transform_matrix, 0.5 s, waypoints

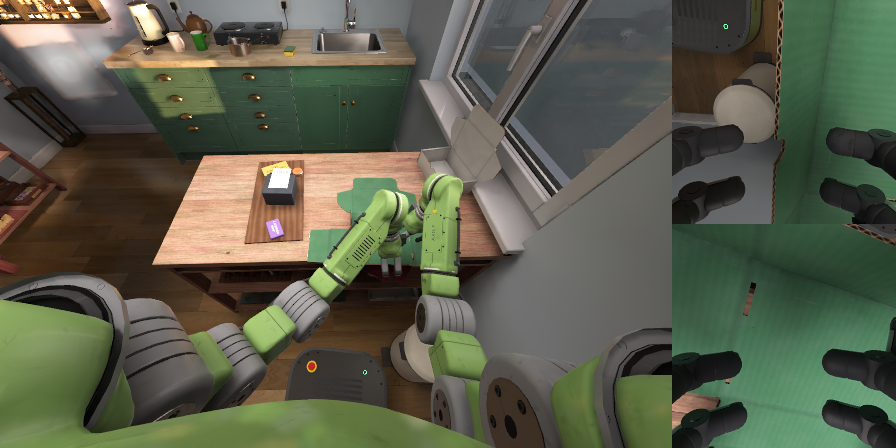R 524 -197 850, 2 11 -99, -40 91 9, 47, tips 19 -32 130, 18 31 130, -18 32 131, -18 -32 130. L 428 -134 851, -10 -18 -98, 99 10 -12, 48, tips 18 32 130, 18 -32 131, -18 -32 130, -18 31 131. Base. Camera 105 5 1518, 57 5 -82, 9 -100 0
right matrix: -0.917 -0.399 0.017 0.524 -0.395 0.912 0.109 -0.197 -0.059 0.093 -0.994 0.850; gripper: 0.047; thumb: 0.019 -0.032 0.130; index: 0.018 0.031 0.130; middle: -0.018 0.032 0.131; ring: -0.018 -0.032 0.130
left matrix: -0.115 0.988 -0.101 0.428 0.979 0.095 -0.180 -0.134 -0.169 -0.120 -0.978 0.851; gripper: 0.048; thumb: 0.018 0.032 0.130; index: 0.018 -0.032 0.131; middle: -0.018 -0.032 0.130; ring: -0.018 0.031 0.131
base: 0.000 0.000 0.000

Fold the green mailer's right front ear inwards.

right matrix: -0.716 -0.698 -0.015 0.503 -0.693 0.709 0.134 -0.224 -0.083 0.106 -0.991 0.876; gripper: 0.048; thumb: 0.018 -0.032 0.131; index: 0.018 0.032 0.130; middle: -0.018 0.034 0.130; ring: -0.018 -0.031 0.130
left matrix: -0.115 0.975 -0.188 0.426 0.978 0.078 -0.196 -0.140 -0.176 -0.207 -0.962 0.853; index: 0.018 -0.032 0.130; middle: -0.018 -0.032 0.131; ring: -0.018 0.033 0.131
